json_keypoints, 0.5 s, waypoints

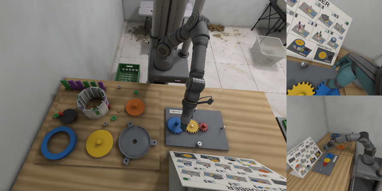R 576 104 954, 12 21 -97, 88 -48 1, 22, tips 13 15 105, 13 64 105, 6 36 62. Base. Camera 830 -87 1621, -53 -4 -85, -8 100 0
{"arm": {"points": [561.6, 79.3, 1070.6, 557.4, 114.1, 953.9, 594.6, 93.8, 954.2], "thumb": [12.8, 14.8, 105.0], "index": [12.6, 63.6, 105.4], "middle": [5.6, 36.1, 61.8]}, "base": [0.0, 0.0, 0.000]}

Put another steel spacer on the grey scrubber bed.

{"arm": {"points": [485.0, -48.5, 1083.1, 472.2, -12.0, 967.5, 513.7, -21.6, 967.8], "thumb": [13.1, 14.7, 105.0], "index": [12.7, 64.0, 105.4], "middle": [5.6, 36.4, 61.6]}}
